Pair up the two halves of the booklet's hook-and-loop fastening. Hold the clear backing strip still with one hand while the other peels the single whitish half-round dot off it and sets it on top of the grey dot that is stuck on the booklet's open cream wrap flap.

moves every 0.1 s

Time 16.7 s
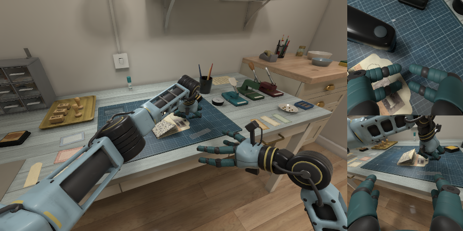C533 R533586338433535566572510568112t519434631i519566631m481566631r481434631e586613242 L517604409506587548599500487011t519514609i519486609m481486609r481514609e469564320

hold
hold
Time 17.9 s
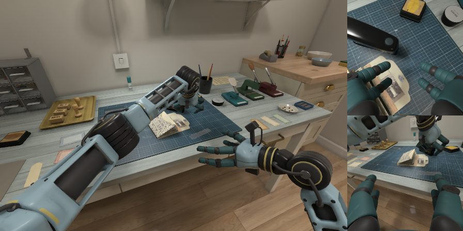C533 R533587338433534566572510568112t519434631i519566631m481566631r481434631e586613242 L516594407507585552599499487052t519534617i519466618m481466618r481534618e464564321

L486453472509500496500
L484455467510500496500
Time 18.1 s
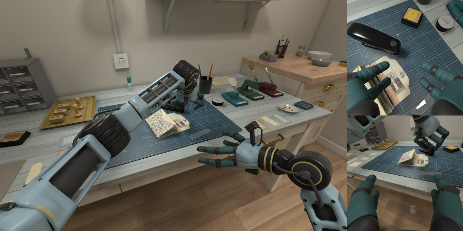C533 R533587338433534566572510568112t519434631i519566631m481566631r481434631e586613242 L515587405509583556599498487056t519536619i519464619m481464619r481536619e457565322

L485461468509500496500
L488469473507500497500
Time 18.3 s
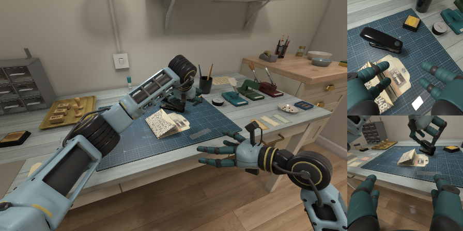C533 R533587338433534566572510569112t519434631i519566631m481566631r481434631e586613242 L512578399511578561599496487057t519536619i519464619m481464619r481537619e450566322

L492480482
hold
